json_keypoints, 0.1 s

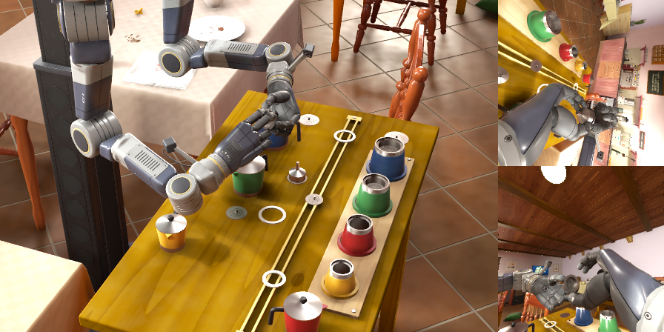R 417 -105 233, 16 97 -20, 56 8 82, 52, tips 15 13 124, 23 80 125, 6 80 125, -10 40 66, -22 39 59. L 426 -51 222, -17 -96 20, -71 26 66, 27, tips 16 -24 124, 24 -66 126, 7 -67 125, -10 -43 56, -22 -42 51. Base. Camera 908 -1452 1159, -29 76 -59, 93 36 0
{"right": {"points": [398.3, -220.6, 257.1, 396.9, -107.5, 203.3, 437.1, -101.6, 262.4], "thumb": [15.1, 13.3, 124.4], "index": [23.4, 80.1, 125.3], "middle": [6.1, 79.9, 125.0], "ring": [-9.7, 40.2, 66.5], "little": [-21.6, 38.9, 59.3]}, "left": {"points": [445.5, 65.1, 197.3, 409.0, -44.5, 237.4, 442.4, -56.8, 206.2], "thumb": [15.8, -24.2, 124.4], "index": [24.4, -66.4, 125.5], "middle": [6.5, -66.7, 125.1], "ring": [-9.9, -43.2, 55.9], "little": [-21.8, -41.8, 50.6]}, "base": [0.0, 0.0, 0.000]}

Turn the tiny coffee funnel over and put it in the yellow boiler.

{"right": {"points": [398.0, -208.0, 254.3, 398.6, -94.2, 201.7, 438.9, -89.7, 261.3], "thumb": [15.2, 13.0, 124.4], "index": [23.8, 80.1, 125.3], "middle": [6.1, 80.4, 124.9], "ring": [-9.8, 40.5, 66.0], "little": [-21.5, 38.9, 59.1]}, "left": {"points": [445.5, 65.1, 197.4, 414.1, -46.4, 232.7, 437.2, -55.0, 211.1], "thumb": [16.5, -35.2, 122.3], "index": [23.2, -61.4, 124.2], "middle": [6.3, -60.9, 123.1], "ring": [-10.1, -42.7, 55.6], "little": [-21.3, -41.3, 51.4]}, "base": [-0.1, 0.1, 0.000]}
